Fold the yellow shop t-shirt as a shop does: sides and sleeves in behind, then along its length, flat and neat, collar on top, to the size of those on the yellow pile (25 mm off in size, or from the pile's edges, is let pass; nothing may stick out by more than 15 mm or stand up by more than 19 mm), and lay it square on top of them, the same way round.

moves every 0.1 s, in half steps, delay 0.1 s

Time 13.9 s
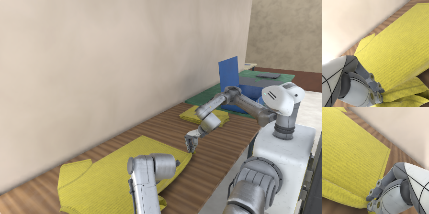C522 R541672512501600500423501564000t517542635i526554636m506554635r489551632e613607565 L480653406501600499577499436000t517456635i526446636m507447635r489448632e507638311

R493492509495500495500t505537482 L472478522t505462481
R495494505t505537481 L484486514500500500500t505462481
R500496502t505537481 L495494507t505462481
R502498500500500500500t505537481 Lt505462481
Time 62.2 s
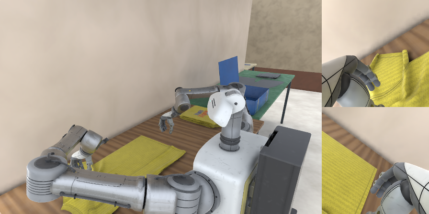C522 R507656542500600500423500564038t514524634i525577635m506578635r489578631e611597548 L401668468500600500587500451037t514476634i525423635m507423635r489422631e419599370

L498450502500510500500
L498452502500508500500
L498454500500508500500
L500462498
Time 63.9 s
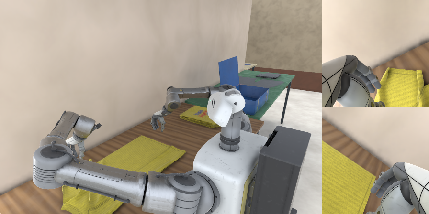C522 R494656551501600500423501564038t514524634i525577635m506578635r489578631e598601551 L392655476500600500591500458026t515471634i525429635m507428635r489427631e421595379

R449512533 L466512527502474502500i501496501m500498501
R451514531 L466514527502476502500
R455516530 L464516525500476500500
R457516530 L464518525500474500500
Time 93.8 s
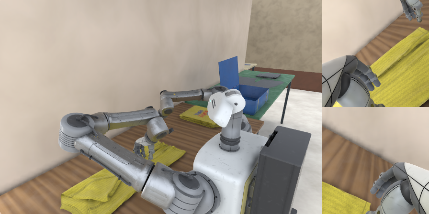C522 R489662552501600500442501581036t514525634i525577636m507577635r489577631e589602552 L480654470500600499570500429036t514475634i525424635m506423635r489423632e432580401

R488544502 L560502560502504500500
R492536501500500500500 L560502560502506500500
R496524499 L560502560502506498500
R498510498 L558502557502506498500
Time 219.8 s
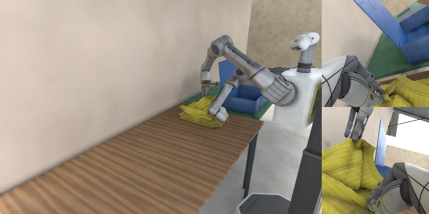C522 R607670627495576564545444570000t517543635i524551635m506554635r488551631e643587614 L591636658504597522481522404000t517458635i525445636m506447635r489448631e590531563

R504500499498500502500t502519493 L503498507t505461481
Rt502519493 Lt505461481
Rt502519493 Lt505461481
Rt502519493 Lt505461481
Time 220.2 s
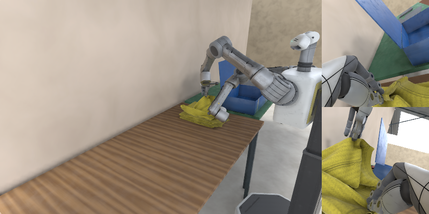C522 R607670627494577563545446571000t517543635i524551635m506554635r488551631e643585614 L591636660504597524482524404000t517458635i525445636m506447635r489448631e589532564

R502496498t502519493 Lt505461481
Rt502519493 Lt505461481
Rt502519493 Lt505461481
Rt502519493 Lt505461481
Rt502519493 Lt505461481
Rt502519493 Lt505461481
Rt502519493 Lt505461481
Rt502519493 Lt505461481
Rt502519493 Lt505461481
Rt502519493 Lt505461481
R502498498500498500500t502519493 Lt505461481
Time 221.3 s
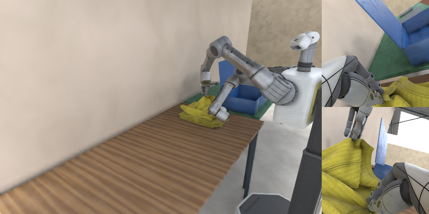C522 R608670627494578563545446571000t517543635i524551635m506554635r488551631e643585614 L591636660504597524482524405000t517458635i525445636m506447635r489448631e589532564

R502498498498498500500t502519493 Lt505461481
R500498500496498501500t502519493e500488502 Lt505461481
R498498500491494503500t502519493e500480502 Lt505461481
R496496499487492504500t502519493e501474504 Lt505461481
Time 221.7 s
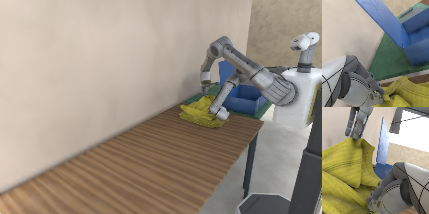C522 R607670627492579561543448573000t517543635i524551635m506554635r488551631e643584614 L591636660504597524482524405000t517458635i525445636m506447635r489448631e589532564

R494494499485492504500t502519493 Lt505461481
R494498497485492504500t502519493 Lt505461481
R496496499490494502500t502519493 Lt505461481
R498496500491496503500t502519493 Lt505461481
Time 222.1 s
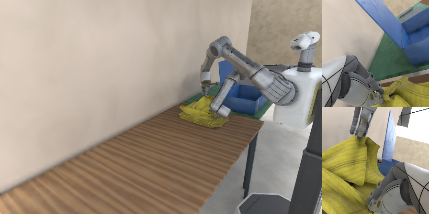C522 R605670627487584552540456581000t517543635i524551635m506554635r488551631e644579617 L591636660504597524482524405000t517458635i525445636m506447635r489448631e589532564

Rt502519493 Lt505461481
Rt502519493 Lt505461481
Rt502519493 Lt505461481
Rt502519493 Lt505461481
Rt502519493 Lt505461481
R502498500t502516494i499494497m500496498r500502500 Lt505461481
R504496503t500505497i500504500m501504499r500508501 Lt505461481
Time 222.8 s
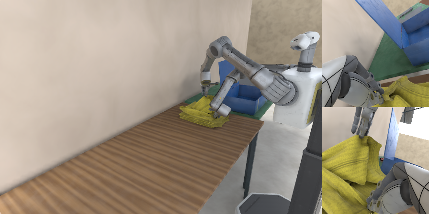C522 R605670626486586550540459582000t517543635i524551635m506554635r488551631e645577618 L591636660504597524482524405000t517458635i525445636m506447635r489448631e589532564

R505494505t499493499i502513501m501512500r500512500 Lt505461481
R505494505t498489500i501516502m500512500r500516501 Lt505461481
R505494505t498489500i501514500m500512500r500511500 Lt505461481
R503494505i499509499m500506500r500507500 Lt505461481
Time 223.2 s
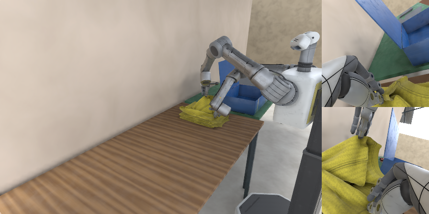C522 R605669627486586550540459582002t517541634i525557636m507562635r488561632e646576619 L591636660504597524482524405000t517458635i525445636m506447635r489448631e589532564

R503494505i499504499 Lt505461481
R505494505 Lt505461481
R506490503 Lt505461481
R506484499 Lt505461481
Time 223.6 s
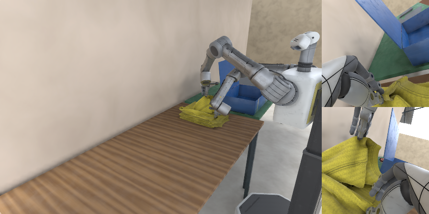C522 R606668629486586550540459582021t515532634i525569635m507570635r488570632e646575620 L591636660504597524482524405000t517458635i525445636m506447635r489448631e589532564

R507478495 Lt505461481
R511470492 Lt505461481
R514470490500496502500 Lt505461481
R516476488499490504500 Lt505461481
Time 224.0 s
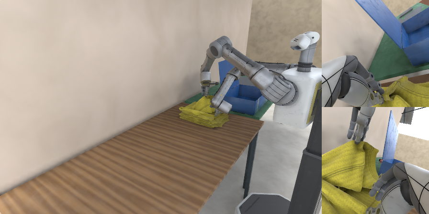C522 R607664628485585550540459582022t515532634i525569635m507570635r488570632e647572621 L591636660504597524482524405000t517458635i525445636m506447635r489448631e589532564

R516482486499488504500 Lt505461481
R517484482499488506500 Lt505461481
R515486480499486506500 Lt505461481
R515488480499486506500 Lt505461481
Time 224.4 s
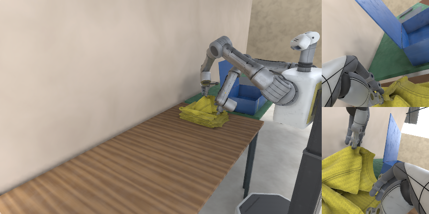C522 R610659625478585548534461585022t515532634i525569635m507570635r488570632e648566622 L592636660504597524482524405000t517458635i525445636m506447635r489448631e589532564

R515490478499488504500 Lt505461481
R515492478499488504500 Lt505461481
R515494480499490504500 Lt505461481
R510496485499492504500 Lt505461481
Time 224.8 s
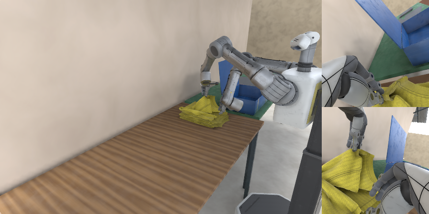C522 R612658621471585545527462588022t515532634i525569635m507570635r488570632e649563622 L592636660504597524482524405000t517458635i525445636m506447635r489448631e589532564

R507498491 Lt505461481
Lt505461481
R502500498 Lt505461481
Lt505461481
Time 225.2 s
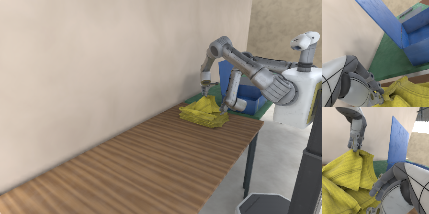C522 R613657618467584543524463590022t515532634i525569635m507570635r488570632e649563621 L591636660504597524482524405000t517458635i525445636m506447635r489448631e589532564

R502498498 Lt505461481
R503498496500498500500 L503498496t505461481
R505498495500494498500 L501498492t505461481
R510500489501490494500 L502498486498502500500t505461481
R513502484503484490500 L501496478496504501500t505461481
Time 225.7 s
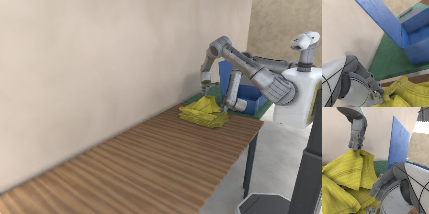C522 R613657618467584543523463590022t515532634i525569635m507570635r488570632e649562621 L592636659504597524482524405000t517458635i525445636m506447635r489448631e588532563

R513502478504480488500 L502496470494504501500t505461481
R516502474502476486500 L501498468494504501500t505461481
R516502474502476484500 L501498468494504501500t505461481
R516502476502476486500 L501500468493504503500t505461481
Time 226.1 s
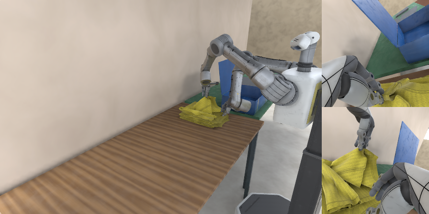C522 R616658613469586540505460592022t515532634i525569635m507570635r488570632e647561618 L591635654504598520480520404000t517458635i525445636m506447635r489448631e589529562

R518502476502476486500 L501500468493504503500t505461481
R518502476502476486500 L500502470496504501500t505461481
R516502476502476486500 L500506470496504501500t505461481
R516504474504476486500 L499508467496504501500t505461480
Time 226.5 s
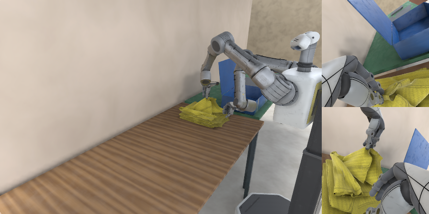C522 R620659608471589536484459590022t515532634i525569635m507570635r488570632e646558615 L591636647504599516476516404000t517458635i525445636m506447635r489448631e589526559

R516502476504476486500 L501510468496506501500t505461480
R516502476502478484500 L500512470496506501500t505461481
R516502476502478484500 L500512470496504499500t505461481
R516502476502478486500 L502512472496504499500t505461480
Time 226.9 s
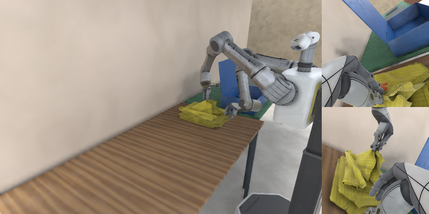C522 R623660603475591533464460584022t515532634i525569635m507570635r488570632e644556611 L590638640503599513472513405000t517458635i525445636m506447635r489448631e587525557

R515502478502480488500 L502514472498506500500t505461480
R513502484501484492500 L502516472500506500500t505461480
R507500491501490494500 L500518474500506500500t505461480
L500520474500506500500t505461480
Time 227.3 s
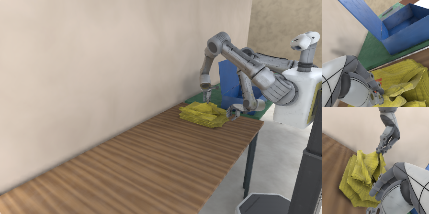C522 R625661598478593531449462577022t515532634i525569635m507570635r488570632e643554607 L590642634504599512469512406000t517458635i525445636m506447635r489448631e582526554

R502498498 L502518476500506500500t505461480
L504520476t505461480
L504520476t505461480
L504520476t505461480
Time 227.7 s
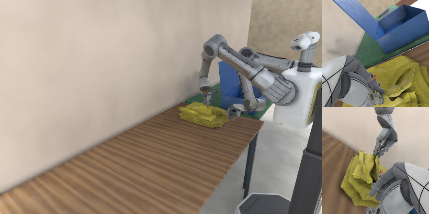C522 R626661598479593531447463576022t515532634i525569635m507570635r488570632e643553607 L590646629504599511466512407000t517458635i525445636m506447635r489448631e577530551

L503522478t505461480
L503522480t505461480
L503520482t505461480
L504514486t505461480
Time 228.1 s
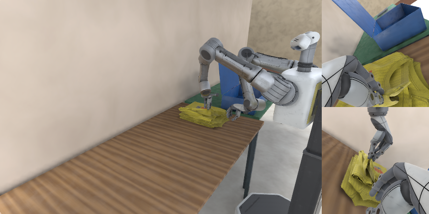C522 R626661598479593531447463576022t515532634i525569635m507570635r488570632e643553607 L590651624504599511466512407000t517458635i525445636m506447635r489448631e571534547

L505510493t505461480
L505502497t505461480
Lt505461480
Lt505461480
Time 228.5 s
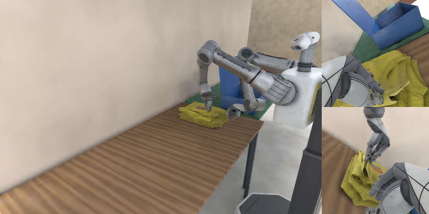C522 R626661598479593531447463576022t515532634i525569635m507570635r488570632e643553607 L590654622504599511466512407000t517458635i525445636m506447635r489448631e568537546

Lt505461480
Lt505461480
Lt505461480
Lt505461480
Lt505461480
Lt505461480
Lt505461480
Lt505461480
Lt505461480
L503502496t505461480
L503508494t505461480
L503514490t505461480
L502518488t505461480
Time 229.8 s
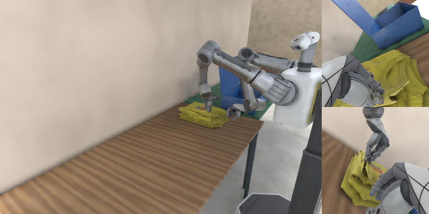C522 R626661598479593531447463576022t515532634i525569635m507570635r488570632e643553607 L590655622504599511466512407000t517458635i525445636m506447635r489448631e568538545

L502520486t505461480
L504522484t505461480
L506522487t505461480
L506522487t505461480
